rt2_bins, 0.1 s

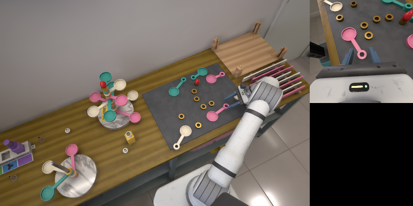R 434 -402 64, 22 67 -71, 95 -30 1, 47. Base. Camera 33 199 1193, 46 -17 -87, -42 -91 -5

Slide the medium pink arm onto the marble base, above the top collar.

0 128 128 128 128 128 128 145 128 128 128
